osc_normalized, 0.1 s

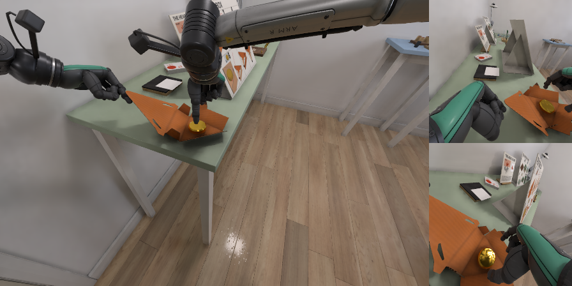R 594 -4 70, 2 7 -100, 98 -20 1, 47, tips 14 4 125, 15 89 126, 6 43 74, -10 41 65, -22 39 59. L 628 190 80, -14 -66 -74, -98 20 1, 0, tips 21 -45 80, 17 -47 124, 6 -44 74, -10 -40 66, -22 -39 60. Base. Camera 213 -7 317, 71 -8 -70, -8 -100 3

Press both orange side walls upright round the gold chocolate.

[-0.014, -0.074, 0.013, 0.099, -0.024, -0.001, -0.12, 0.000, 0.000, 0.000, 0.000, 0.000, 0.000, 0.000, 0.000, 0.000, 0.000, -0.007, 0.002, 0.000, 0.000, 0.000, -0.006, -0.043, 0.024, 0.014, -0.001, 0.000, 1.00, 0.000, 0.000, 0.000, 0.000, 0.000, 0.000, 0.000, 0.000, 0.000, 0.000, 0.000, 0.000, 0.000, 0.000, 0.000, 0.000, 0.000, 0.000]
